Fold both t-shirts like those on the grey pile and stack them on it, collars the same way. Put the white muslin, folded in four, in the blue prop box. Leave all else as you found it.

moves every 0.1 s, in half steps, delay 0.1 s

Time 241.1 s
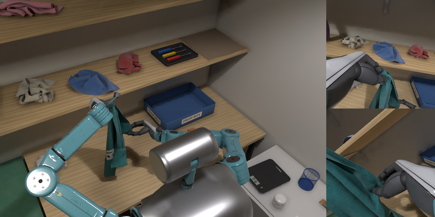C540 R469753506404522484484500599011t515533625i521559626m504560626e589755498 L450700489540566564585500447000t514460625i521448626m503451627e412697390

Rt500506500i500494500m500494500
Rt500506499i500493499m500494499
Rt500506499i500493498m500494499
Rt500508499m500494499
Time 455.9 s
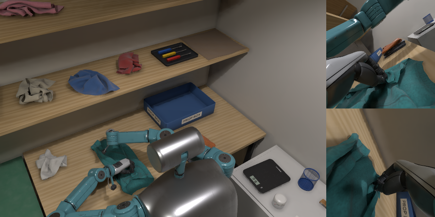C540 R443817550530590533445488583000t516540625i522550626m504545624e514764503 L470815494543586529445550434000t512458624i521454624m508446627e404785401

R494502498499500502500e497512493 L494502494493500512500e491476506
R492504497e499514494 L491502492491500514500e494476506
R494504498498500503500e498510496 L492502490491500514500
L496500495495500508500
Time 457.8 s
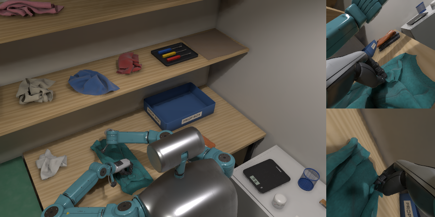C540 R440818550525592529445489583000t515541623i521554626m504553625e513766501 L466816491526595518437531429000t511459623i521451624m506444626e402778404

R488500504495498511500t500488501i500511500m501507500 L488500493489500517500t502511501i500489500m499493499
R488502504495500511500t500497500i500503499m500502500 L486500491490500515500t500503501i500497501m499498500
R487502506494500510500 L486502489490500512500
R486500503494498510500i500499500 L486502489490500512500i500501500
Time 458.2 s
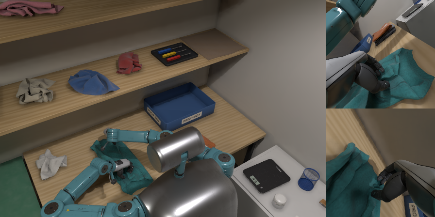C540 R437818551518595526445488583032t515523624i521571625m504570626e513767501 L463816489514598510434517427028t516475624i521431625m504432625e402775406

R486498503494498513500 L486500489490500515500
R485500505494500513500 L483500489491500514500
R483500504495500511500 L481500488492500509500
R483498501495498511500 L478498486496500507500
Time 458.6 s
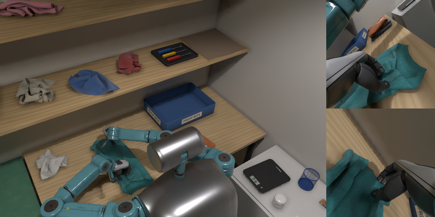C540 R434818551510597521446487583031t515524624i521570625m504570625e513767501 L460816486505600503433506426027t515474625i521432625m504432625e402772407

R485498502495498511500 L480498487497500505500
R489498502496500510500 L486498489
R493496500496500507500 L489496491498500503500
R497492501497500505500 L494494491
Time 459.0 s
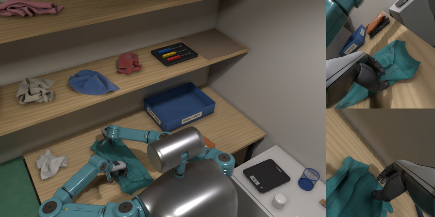C540 R430818552502598518446486583031t515524624i521570625m504570625e512767500 L456816483501600500433501426027t515474625i521432625m504432625e401771405

R500488500496500502500 L497492493499498502500
R502486501496500502500 L498488496500496500500
R501482498 L498484496
R503480499497500501500 L498484496500498500500
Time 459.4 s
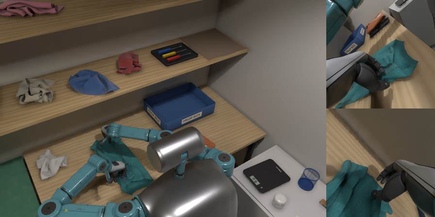C540 R430816551500599515446487583031t515524624i521570625m504570625e513766502 L454814482500600500434500425027t515474625i521432625m504432625e401770404

R504480498496500500500 L498482496500498500500
R504478498 L499482497498496499500
R504478498497500501500 L501482498
R505478496496500502500 L501482498500498500500
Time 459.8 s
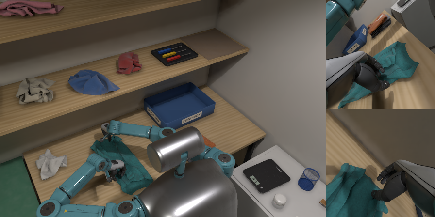C540 R430811551499599513446489584031t515524624i521570625m504570625e515764505 L454811481500600500436500423027t515474625i521432625m504432625e400768403

R505482496 L501484498
R504488498
L500498500
hold
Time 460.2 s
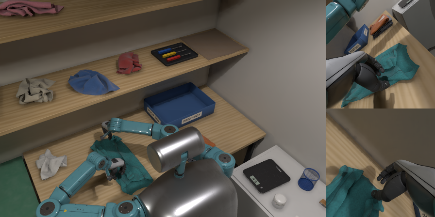C540 R431808550498599511446489584031t515524624i521570625m504570625e517762508 L454807481500600500436500423027t515474625i521432625m504432625e400767403

hold
R512500489498494499500t500504500i500496500m500496500 L500500500500496500500t500497499m501501500
R528500475498488499500t500508499i500494499m500497499 L499500502500494500500t500492498i500503499m501502499
R539502468498486499500t500501500i500498500m500498500 L501500503500492500500t500498499i499500500m500501500
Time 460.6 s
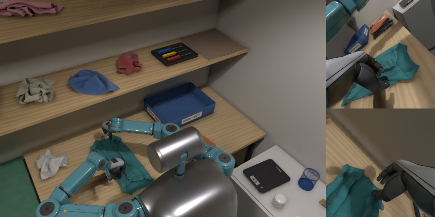C540 R433807548498599511444490582027t516526624i521568625m504568625e519762510 L454807481500600500438500422025t515472624i521432625m504432625e400767403

R542502463497484498500t500503500i500497500m500499500 L501500503500492500500t500495499i500503500m500501500
R547500459497482498500t501512497i500491498m500495499 L499500502500492500500t501492498i500505499m500503499e498492499
R551500457495480497500t500502500i500498500m500499500 L501500503500490500500t501488497i500507498m500504499
R553502453495480497500t499496501i500503501 L502498504500490500500t500506502i500499501m500500501
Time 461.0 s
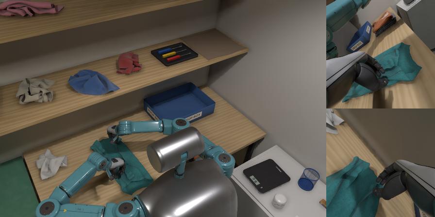C540 R442807540498600510434491575013t516535623i521560624m504564625e531763522 L454807481500600500443500418013t516464622i521437624m504435624e400766403

R553502450495478497500e555500532 L501500503500490500500
R555500450495478497500e555498530 L499500502500490500500t499510502
R558500449495478497500i500501500e555500525 L501500503500488500500
R556500448495478497500e553502521 L500500504500488500500t500501500
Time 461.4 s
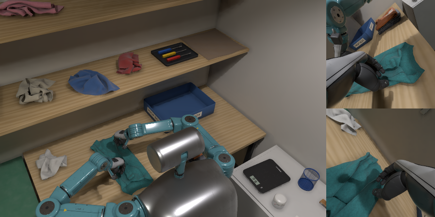C540 R454807530498600507423494564022t515528624i521565626m504566625e543764529 L454807482500600500449500414022t515471624i521435626m504434626e400766403

R556500448495478497500e549502519 L501500503500490500500
R555502450495478497500e546502517 L501500503500490500500
R554502451497478498500e545502514 L501500503502488501500
R552500452497478498500e545500512 L501500503500490500500
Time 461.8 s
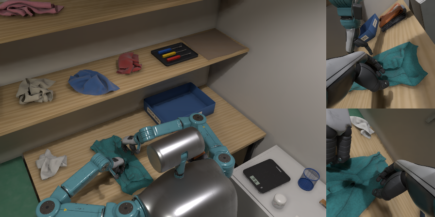C540 R466808519499600504414497551023t515528624i521566626m504566625e554764534 L454807483500600500457500410022t515472625i521435626m504434626e400766403

R550500454495480497500 L501500503500490500500
R547500456495482497500 L501500503500490500500
R543500461497482498500 L501500503500492500500
R539500465497484498500 L499500502500492500500
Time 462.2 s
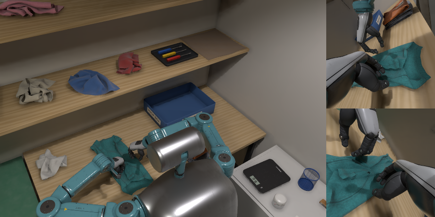C540 R476808509499600501407499538023t515528624i521566626m504566625e563765536 L454807483500600500464500407022t515472625i521435626m504434626e400766404

R534500469497488498500 L499500502500494500500
R519500481498492499500
R506500494 L500500500
hold
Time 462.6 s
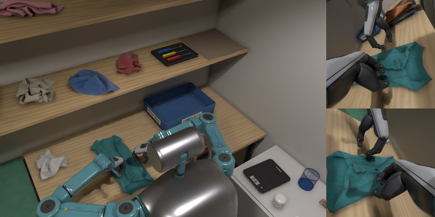C540 R482807504500600500405500530023t515528624i521566626m504566625e567765536 L454807484500600500467500406022t515472625i521435626m504434626e400766404

hold
R500502500
L500502500
Re502490497 Le503492499
Re504484493 Le505486496
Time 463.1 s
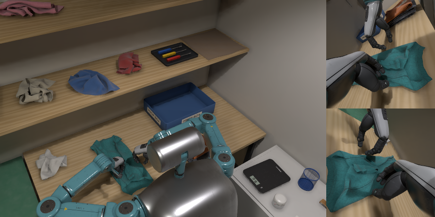C540 R482808504500600500405500530023t515528624i521566626m504566625e567765536 L454808484500600500467500406022t515472625i521435626m504434626e400766404

R500500500e506484490 L500500500e508484495
R500504500e506488490 Le508484495
Re507484488 Le509480494
Re509482486 Le509478494
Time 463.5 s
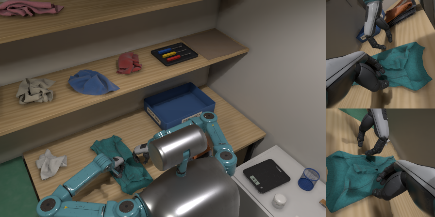C540 R482808504500600500405500530023t515528624i521566626m504566625e569762535 L454808484500600500467500406022t515472625i521435626m504434626e402762403

Re507480485 Le511476493
Re507480485 Le510476495
Re507480485 Le510476495
Re507480485 L500502500e510478495
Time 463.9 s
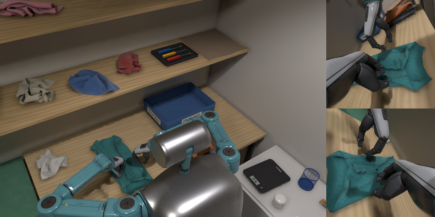C540 R482808504500600500405500530023t515528624i521566626m504566625e570758532 L454808484500600500467500406022t515472625i521435626m504434626e404757402

Re507480485 Le510476495
Re505478484 Le510476495
R500500500e505478484 Le511474498
Re505478484 Le511474498
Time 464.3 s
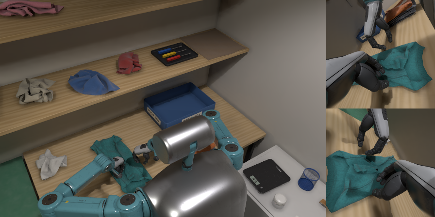C540 R482808504500600500405500530023t515528624i521566626m504566625e571753529 L454808484500600500467500406022t515472625i521435626m504434626e406752401

Re504480486 L500498500e511476498
Re502482489 Le508482498
R500498500e503486492 Le506486499
Re502490494
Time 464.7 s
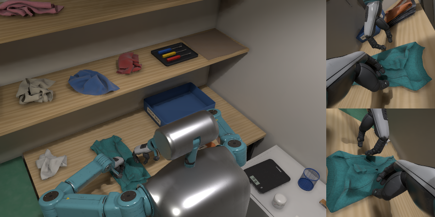C540 R482808504500600500405500530023t515528624i521566626m504566625e572749526 L455808484500600500467500406022t515472625i521435626m504434626e408747400

hold
hold
hold
hold
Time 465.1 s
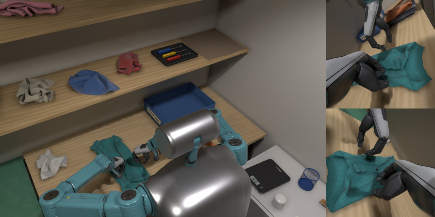C540 R482808504500600500405500530023t515528624i521566626m504566625e572747525 L455808484500600500467500406022t515472625i521435626m504434626e409746400

hold
hold
R508506484500502500500 L509506489499492502500
R516512467500506500500 L521512478499484502500
R522516455500508500500 L529516469500480500500
